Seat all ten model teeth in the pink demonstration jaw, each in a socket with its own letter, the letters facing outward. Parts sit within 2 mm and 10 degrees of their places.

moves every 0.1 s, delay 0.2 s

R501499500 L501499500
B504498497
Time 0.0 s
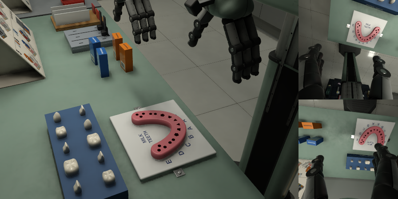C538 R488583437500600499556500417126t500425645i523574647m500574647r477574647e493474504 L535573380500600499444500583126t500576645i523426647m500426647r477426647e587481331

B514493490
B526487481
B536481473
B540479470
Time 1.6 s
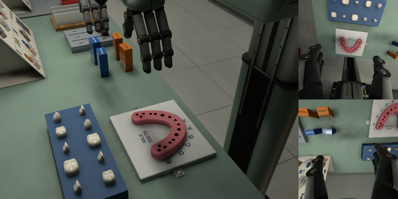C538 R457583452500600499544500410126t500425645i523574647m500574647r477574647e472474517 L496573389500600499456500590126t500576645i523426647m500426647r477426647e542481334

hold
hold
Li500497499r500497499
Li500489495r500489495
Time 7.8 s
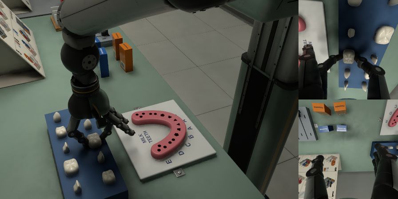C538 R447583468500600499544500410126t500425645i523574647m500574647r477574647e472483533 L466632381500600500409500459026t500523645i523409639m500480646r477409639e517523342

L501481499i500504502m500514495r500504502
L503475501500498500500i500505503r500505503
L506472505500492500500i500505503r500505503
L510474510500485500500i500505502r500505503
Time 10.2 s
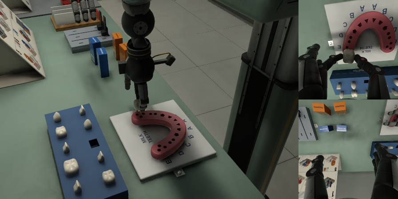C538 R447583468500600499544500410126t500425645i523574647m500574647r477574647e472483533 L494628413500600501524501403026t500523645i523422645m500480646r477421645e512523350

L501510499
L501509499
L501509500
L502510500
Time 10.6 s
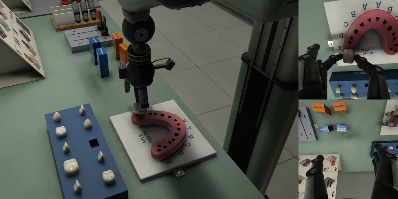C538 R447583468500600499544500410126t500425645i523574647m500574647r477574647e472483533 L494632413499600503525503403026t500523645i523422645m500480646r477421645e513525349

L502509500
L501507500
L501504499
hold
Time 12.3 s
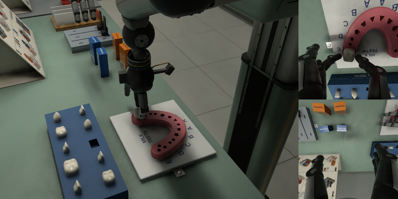C538 R447583468500600499544500410126t500425645i523574647m500574647r477574647e472483533 L494634413499600503525503403036t500528645i523419644m500474646r477418643e513528349

L490469494500513500500i500491493r500490492
L480479489500521501500i500494495
L469492484499528501500
L462499480499532501500i500497497r500498498
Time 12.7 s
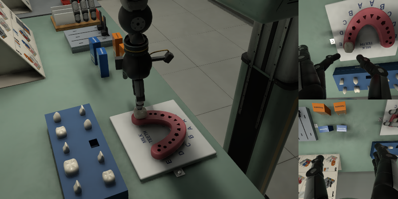C538 R447583468500600499544500410126t500425645i523574647m500574647r477574647e472483533 L492623412499600503515503401041t500531645i523400632m500472646r477402633e514518348

L457500479499532501500e496489511
L456500478499531501500
L456499478500532501500i500496497
L456499478500533501500
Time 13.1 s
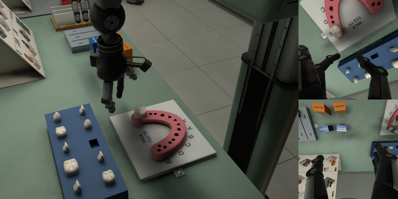C538 R447583468500600499544500410126t500425645i523574647m500574647r477574647e472483533 L475621404500600502471502404041t500531645i523400632m500472646r477398629e514513350

L457499478499532501500i500498498
L460500479499532501500
L466500482499531501500
L476505488499523501500e493512516
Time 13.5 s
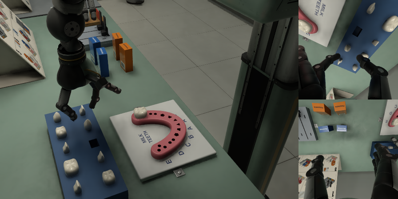C538 R447583468500600499544500410126t500425645i523574647m500574647r477574647e472483533 L456621394501600501430501429041t500531645i523397629m500472646r477397629e510511358

L485512492500514501500e494521509
L495520496500506501500e496524503
L500523498e497524505
L503519500e497519502
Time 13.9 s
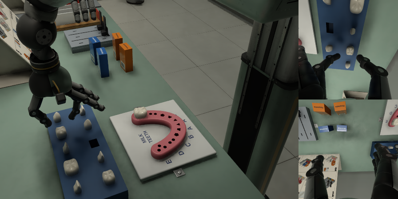C538 R447583469500600499544500410126t500425645i523574647m500574647r477574647e472483533 L444624388501600500410501457041t500531645i523398629m500472646r477397629e507516365

R501499500 L502511500e498513502
hold
hold
L501499499
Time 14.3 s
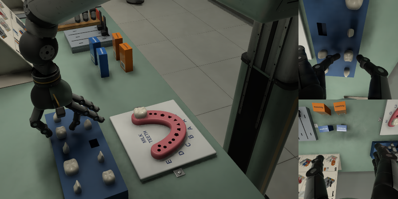C538 R447583468500600499544500410126t500425645i523574647m500574647r477574647e472483533 L444632388500600500409500458041t500531645i523398629m500472646r477397629e506523365

hold
Lt500498500m500501500
L502500500t500495500m500505500
Lt500492500m500508500
L502500500t500489500m500511500
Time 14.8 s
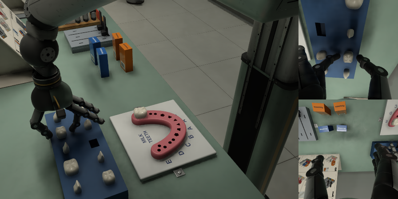C538 R447583468500600499544500410126t500425645i523574647m500574647r477574647e472483533 L444632388500600500409500458040t500530645i523398629m500472646r477397629e506524365

Lt500499500m500502500
Lt500495499i500502502m500507498r500502502
L501499500t500498500i500499500m500502500r500499500
Lt500495500m500504500
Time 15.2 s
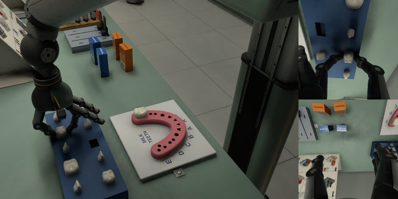C538 R447583468500600499544500410126t500425645i523574647m500574647r477574647e472483533 L444633388500600500409500458025t500523645i523398629m500480646r477398629e506524365

Lt500499500m500501500r500501500
Lt500496498i500502502m500508497r500502502
L502497499t500493497i500505504m500513495r500505504
L502493499t500492497i500508507m500513495r500506505
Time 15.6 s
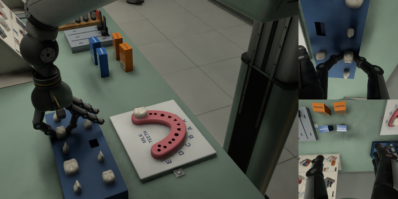C538 R447583468500600499544500410126t500425645i523574647m500574647r477574647e472483533 L443633388500600500409500458022t500521645i523398630m500482646r477400631e506524366

L502488500t500491497m500513495r500507506
L502482500i500506505r500506505
L502477500500499500500i500507505r500505504
L507473501500495500500i500505503
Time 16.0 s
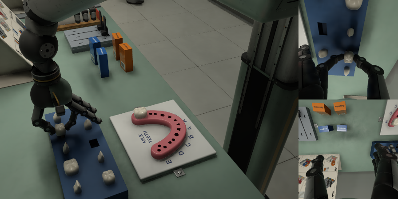C538 R447583468500600499544500410126t500425645i523574647m500574647r477574647e472483533 L444629388500600500409500458019t500520644i523405636m500483646r477406637e507522365

L514473505500490500500
L527483510500483500500
L539494515500477499500
L549499519500473499500
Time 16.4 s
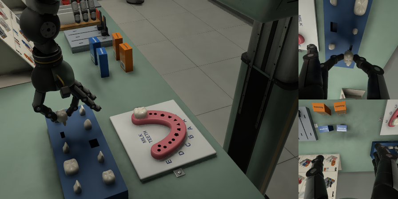C538 R447583468500600499544500410126t500425645i523574647m500574647r477574647e472483533 L447619390499600500414499449019t500520644i523415642m500483646r477410639e509515361

L554499522500473500500i500496497r500501501e510504477
L555500523500474500500e508506482
L556501523500474499500e505507489
L556501523500473499500e503503493
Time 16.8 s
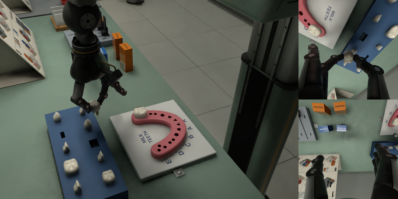C538 R447583468500600499544500410126t500425645i523574647m500574647r477574647e472483533 L468618399499600500440499420019t500520644i523416643m500483646r477410640e513516350

L554500522500473499500e500497501
L551500520500473499500e498500504
L545501518500474499500e497507503
L533508513501481499500e497512504
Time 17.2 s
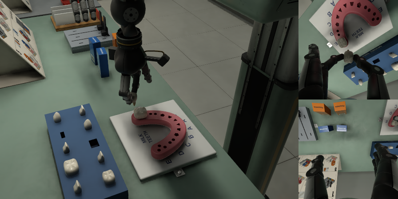C538 R447583468500600499544500410126t500425645i523574647m500574647r477574647e472483534 L491619409499600499476499403019t500520644i523416643m500483646r477412641e515516347

L519516507501489499500e497514504
L509519503500495500500e497516503
L503520500500498500500
L501514499
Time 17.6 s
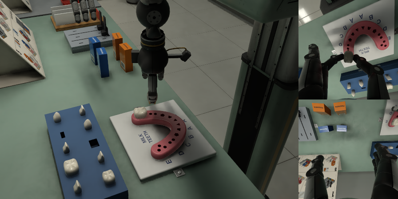C538 R447583468500600499544500410126t500425645i523574647m500574647r477574647e472483533 L503624414500600500500500400019t500520644i523416643m500483646r477412641e513520349

L502507500
L502502500
hold
hold
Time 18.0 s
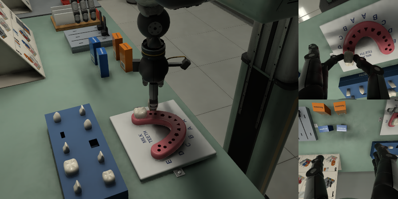C538 R447583468500600499544500410126t500425645i523574647m500574647r477574647e472483533 L503629414500600500501500400019t500520644i523416643m500483646r477412641e513526350

hold
L501502499501500500500
L501505498502499500500
L501507499
L501509499
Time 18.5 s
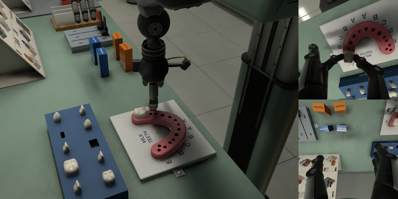C538 R447583468500600499544500410126t500425645i523574647m500574647r477574647e472483533 L503630414500600501501501400019t500520644i523416643m500483646r477412641e513526349

L502510500
L502510500
L501509500
L501507499
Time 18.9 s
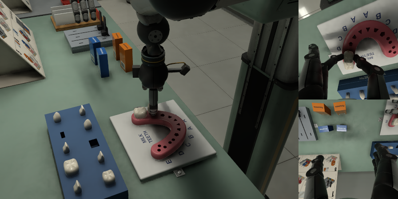C538 R447583468500600499544500410126t500425645i523574647m500574647r477574647e472483533 L503634414500600502502502400019t500520644i523416643m500483646r477412641e513529349

L501504499
hold
hold
Lt500494498i500496497m500510496
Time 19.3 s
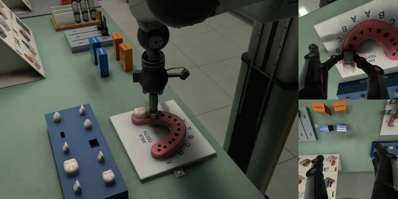C538 R447583468500600499544500410126t500425645i523574647m500574647r477574647e472483533 L503637414500600502502502400019t500520644i523416643m500483646r477412641e513532349

L501499500t500498499i500498499m500504499r500499500
Lt500501500i500499500m500499500
hold
Lt500501500m500499500
L502498500t500501500m500499500r500501501
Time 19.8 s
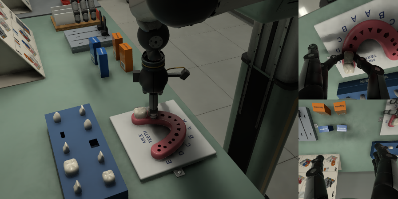C538 R447583468500600499544500410126t500425645i523574647m500574647r477574647e472483533 L503637414500600502502502400021t500521644i523416643m500483646r477413641e513531349

L502494500t500503500i500497498m500496500r500498499
L501490499t500506500i500492495m500494500r500494496
L501483499t500505500i500487491r500493495
L500477499500501500500t500503500i500487491
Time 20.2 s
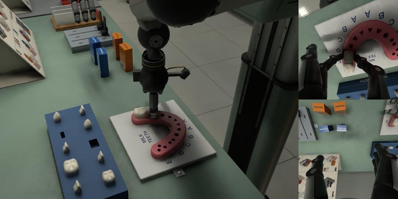C538 R447583468500600499544500410126t500425645i523574647m500574647r477574647e472483533 L503636414500600502502502400025t500523644i523416643m500480646r477412640e513531349

L496470498500505500500i500491492r500495496e502476497
L488467498500511501500i500493494m500499501r500495496e502472498
L473478496500518501500i500496497e500478504
L459492493500523500500i500494494r500496497
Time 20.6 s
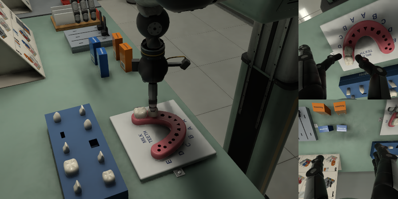C538 R447583468500600499544500410126t500425645i523574647m500574647r477574647e472484533 L502627414500600502499502400034t500527644i523403634m500476646r477405636e514524348

L449500491499526500500i500496497r500496496
L442500490500527501500r500496496
L442500489500526501500
L441500489500527501500e489493529
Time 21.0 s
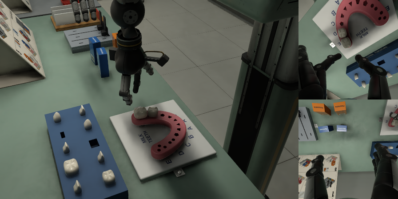C538 R447583468500600499544500410126t500425645i523574647m500574647r477574647e472483533 L485621411500600501467501406035t500527644i523399630m500475647r477401633e513517350

L441499490500527501500
L442499490500527502500
L448500490500526502500
L454500491499525501500e489516539
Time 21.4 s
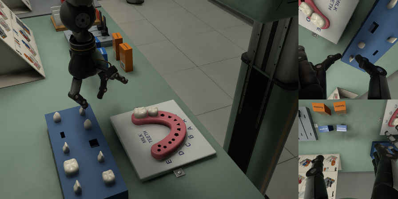C538 R447583468500600499544500410126t500425645i523574647m500574647r477574647e472483533 L459621406501600501432501426035t500527644i523397629m500475647r477402633e508515362

L467505494499519501500e491523533
L483513497500511501500e495525522
L495519498500505501500e497524512
L500522498e500524508
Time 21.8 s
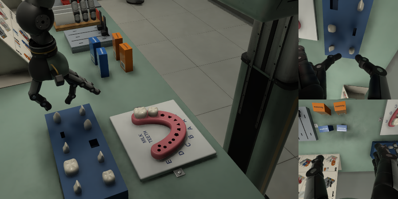C538 R446583468500600499544500410126t500425645i523574647m500574647r477574647e472483533 L439622403501600500411501454035t500527644i523397629m500475647r477402633e504520378

L502518499e500518507
L502512500e499514507
L502505500e501510504
Le500505503
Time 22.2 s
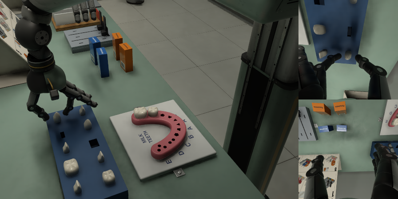C538 R447583468500600499544500410126t500425645i523574647m500574647r477574647e472483533 L437631402501600500409501458035t500527644i523397629m500475647r477402633e503529381

hold
L502499499
hold
Lt500499501m500502500
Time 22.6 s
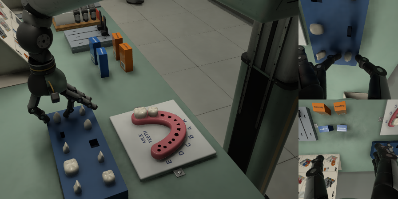C538 R447583468500600499544500410126t500425645i523574647m500574647r477574647e472483533 L437632402500600500409500458035t500527644i523397629m500475647r477402633e503531381

L503500500t500496501m500506500
L503501500t500492501m500509500
Lt500489500m500511500
Lt500494500m500506500
Lt500494499m500505499
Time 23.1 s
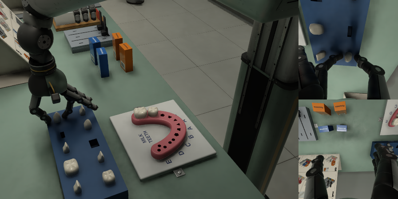C538 R447583468500600499544500410126t500425645i523574647m500574647r477574647e472483533 L437633402500600500409500458024t500523645i523397629m500481647r477402633e503531381

Lt500497499m500504498
Lt500494498i500503503m500510496r500497498
L503498499t500491496i500506505m500515494r500501501
L503497499t500490496i500506505m500515494r500505504
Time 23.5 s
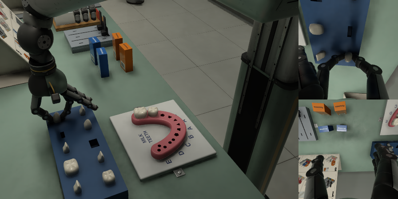C538 R447583468500600499544500410126t500425645i523574647m500574647r477574647e472483533 L437633402500600500409500458015t500518645i523397629m500485647r477402633e503531381

L502493499i500506505r500507506
L502489500i500506505r500507505
L502482500i500506505r500505504
L503476499i500506504
